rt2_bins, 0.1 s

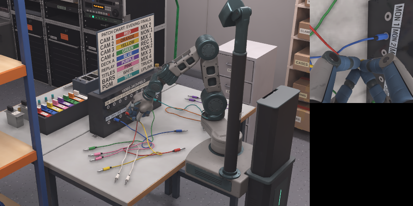R 555 71 955, 55 2 -84, 61 -69 39, 6, tips 0 -15 155, 8 0 153, 0 9 153, -15 0 155. Base. Camera -863 1605 2016, 58 -69 -43, -77 -64 0

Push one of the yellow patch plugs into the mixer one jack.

0 132 128 125 128 128 128 255 128 128 128 128 128 128 128 128 128 128 128 128 128 128 128
